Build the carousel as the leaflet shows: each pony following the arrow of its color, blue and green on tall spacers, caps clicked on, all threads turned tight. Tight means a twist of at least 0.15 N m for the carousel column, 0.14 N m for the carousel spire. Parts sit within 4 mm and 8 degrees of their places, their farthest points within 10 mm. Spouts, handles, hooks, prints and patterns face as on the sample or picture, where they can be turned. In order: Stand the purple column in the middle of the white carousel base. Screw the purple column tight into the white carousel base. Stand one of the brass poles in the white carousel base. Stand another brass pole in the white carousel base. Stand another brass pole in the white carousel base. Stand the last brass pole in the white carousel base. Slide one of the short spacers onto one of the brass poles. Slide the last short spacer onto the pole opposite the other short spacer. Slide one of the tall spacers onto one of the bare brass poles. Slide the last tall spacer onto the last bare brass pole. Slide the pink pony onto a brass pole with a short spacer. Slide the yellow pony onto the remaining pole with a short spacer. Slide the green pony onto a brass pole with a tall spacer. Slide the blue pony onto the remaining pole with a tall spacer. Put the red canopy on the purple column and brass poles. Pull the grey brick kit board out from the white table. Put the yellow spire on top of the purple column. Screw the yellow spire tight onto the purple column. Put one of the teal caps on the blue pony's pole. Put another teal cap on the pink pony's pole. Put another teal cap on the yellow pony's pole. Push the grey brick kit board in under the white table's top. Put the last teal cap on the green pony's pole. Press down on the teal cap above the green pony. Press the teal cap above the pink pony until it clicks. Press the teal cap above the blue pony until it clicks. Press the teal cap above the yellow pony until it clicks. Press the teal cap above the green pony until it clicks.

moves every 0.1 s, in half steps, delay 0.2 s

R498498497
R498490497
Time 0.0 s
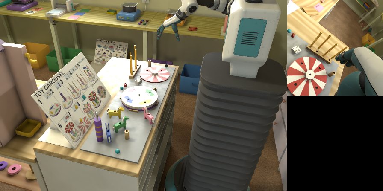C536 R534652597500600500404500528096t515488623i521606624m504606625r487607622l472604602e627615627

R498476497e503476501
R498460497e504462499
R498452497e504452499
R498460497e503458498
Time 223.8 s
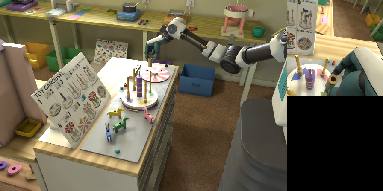C536 R507660544480593469420503560008t515529624i516559626m507544569r490541562l479540556e596634493

R502508496
hold
hold
hold
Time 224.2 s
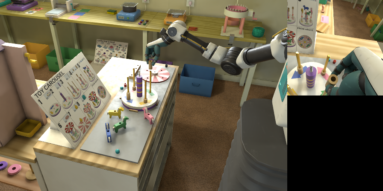C536 R507662543480593469420503560008t515529624i516559626m507544569r490541562l479540556e597634493

hold
hold
R501496494
R500496493
hold
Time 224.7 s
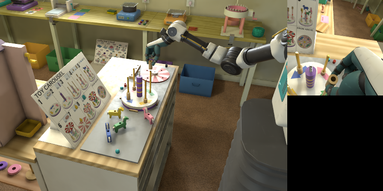C536 R507662543480593469420503560008t515529624i516559626m507544569r490541562l479540556e597634493

R502496496
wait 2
R503506498
R505516497
R504520495
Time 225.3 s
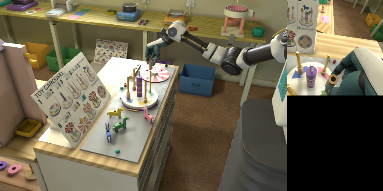C536 R507662543480593469420503560008t515529624i516559626m507544569r490541562l479540556e597635493

R502516496
R502508496
R502500496501500502500
R501496497
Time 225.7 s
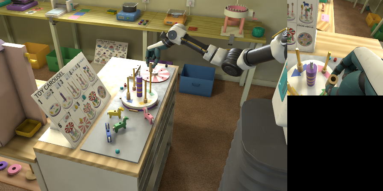C536 R508667543480593469420503560008t515529624i516559626m507544569r490541562l479540556e598636492

hold
R501498497
R501514497
R501534497
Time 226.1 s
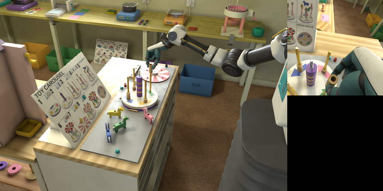C536 R507667543480593470420502560008t515529624i516559626m507544569r490541562l479540556e598636492

R501554497
R501564497
R502574496
R502576496
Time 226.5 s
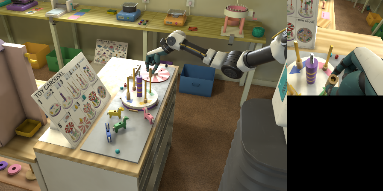C536 R507678543480593469420503560008t515529624i516559626m507544569r490541562l479540556e597638489

R501574497
R501568497
R502554496
R502538496
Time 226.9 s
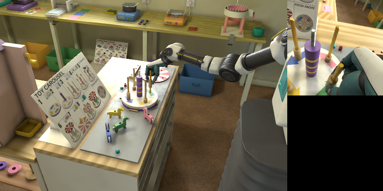C536 R507694543480593469420502560008t515529624i516559626m507544569r490541562l479540556e593640486

R502516499
hold
hold
hold
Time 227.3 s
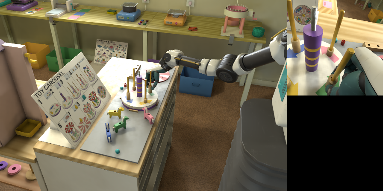C536 R507700543480593469420502560008t515529624i516559626m507544569r490541562l479540556e590639485

R502496496
hold
hold
hold
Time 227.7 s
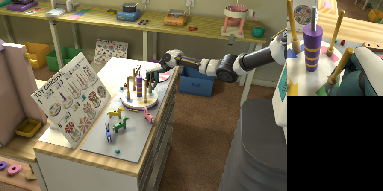C536 R507700543480593469420502560008t515529624i516559626m507544569r490541562l479540556e590639485

hold
Rt500502500i500498500r500500499
Rt500501500i500499500r500500499
Rt500498500i500502500r500500501
Rt500496500i500504500r500500501
Rt500493500i499510500m500500501l500500501
Rt500496500m500500502r500500502l500500502
Rt500500499i500505500
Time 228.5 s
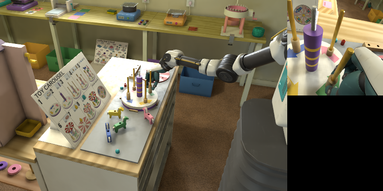C536 R507700543480593469420502560014t515525625i515564626m507544570r490541563l479540556e590639485

Rt500502500m499500502r500500502l500500502
R502488496m499500502
R502474496m500500502r500499501
R501462497m500500502
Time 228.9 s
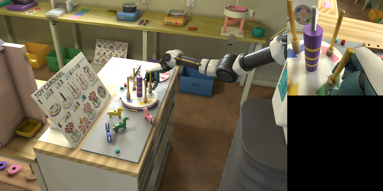C536 R507700543480593469420502560017t515524625i516569626m506544572r490541565l479539559e591640485

R502460499
R503466498
hold
hold
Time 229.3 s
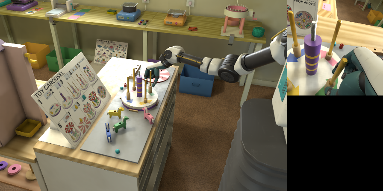C536 R507693543480593470420502560017t515524625i516569626m506544574r490540566l479540559e593640486

hold
hold
R501472497t500499500i500501500
R501446497
R501418497
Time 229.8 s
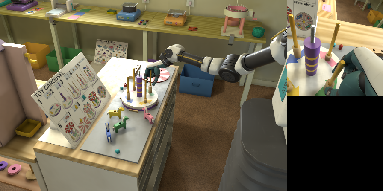C536 R507693543480593469420502560017t515524625i516569626m506544574r490540566l479540559e594640487

R503404493500502500500
R503402486497512499500
R502416474496522498500
R502450463497530495500
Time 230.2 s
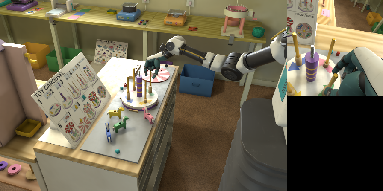C536 R507676542479593470421502561018t515524625i516570626m506544574r490540566l479540559e598639490

R502478456497536495500
R500496454496538493500
R502496456496538493500
R502498456496538493500
